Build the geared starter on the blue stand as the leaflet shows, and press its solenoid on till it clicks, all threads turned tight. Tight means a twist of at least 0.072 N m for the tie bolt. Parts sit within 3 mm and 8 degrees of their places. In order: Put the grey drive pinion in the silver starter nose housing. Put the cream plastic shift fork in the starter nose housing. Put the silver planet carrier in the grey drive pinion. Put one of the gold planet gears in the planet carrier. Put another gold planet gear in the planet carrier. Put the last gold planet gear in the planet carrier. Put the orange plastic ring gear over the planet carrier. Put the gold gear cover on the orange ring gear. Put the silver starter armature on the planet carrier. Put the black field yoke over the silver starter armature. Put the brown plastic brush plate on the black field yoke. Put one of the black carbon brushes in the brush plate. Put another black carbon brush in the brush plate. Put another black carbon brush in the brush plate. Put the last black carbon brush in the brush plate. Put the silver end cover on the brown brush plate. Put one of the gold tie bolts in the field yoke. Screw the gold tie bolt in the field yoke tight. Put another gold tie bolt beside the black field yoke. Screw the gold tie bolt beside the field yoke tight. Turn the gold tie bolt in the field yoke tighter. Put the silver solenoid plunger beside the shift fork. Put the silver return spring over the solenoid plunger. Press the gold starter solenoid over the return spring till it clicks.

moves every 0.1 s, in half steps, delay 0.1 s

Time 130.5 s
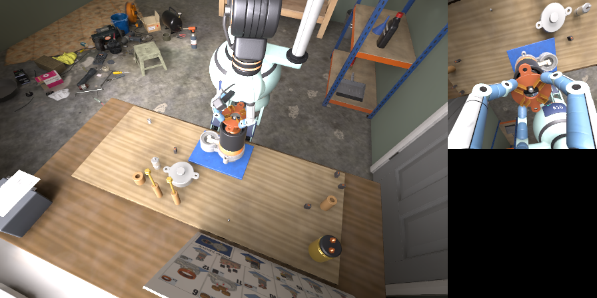C555 R516602350499600500459499591057t500482646i537522647m458524647e521499426

R500500500500500500500
hold
hold
R499506498503500501500
R497512497
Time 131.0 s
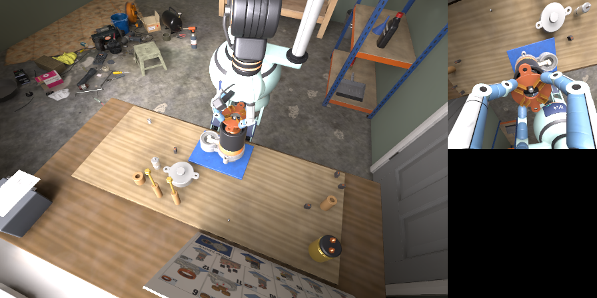C555 R516602350499600500460499591057t500482646i537522647m458524647e521499426

R498510496503502501500
R499502498
hold
hold
Rt500505498i490494498m509495499
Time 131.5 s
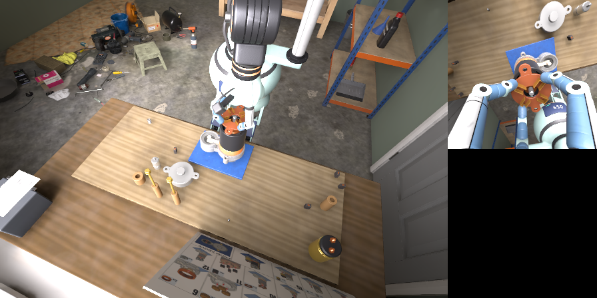C555 R516603349498600502460497592057t500482646i537522647m458524647e521499424

R500506500
R500510500
R500510500
R500510500
R500512500
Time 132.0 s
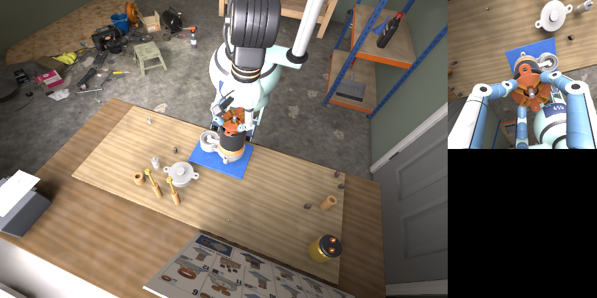C555 R516605349498600502460497592056t500482646i537520647m458524647e521500423

R500512500
R500510500
R498510501
R498512501
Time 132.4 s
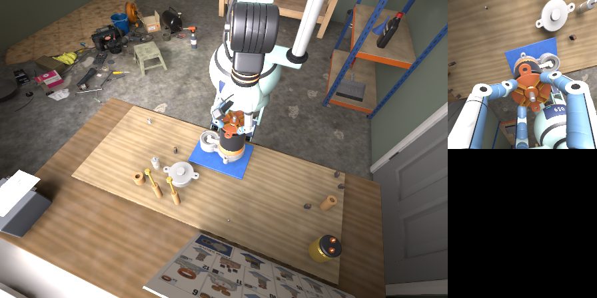C555 R516608349498600502460497592056t500482646i537520647m458524647e521500422

R500512500
R500510500
R501508502
R501506502
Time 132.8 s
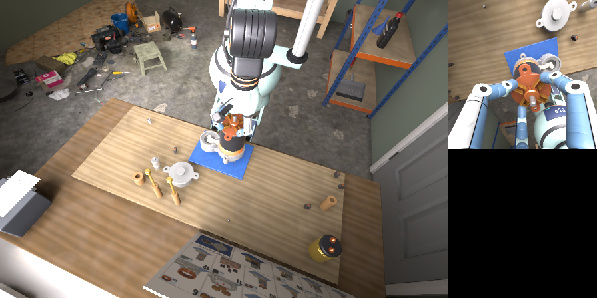C555 R516610349498600502460497592056t500482646i537520646m457524647e521501421

R500500500
hold
hold
R500500500
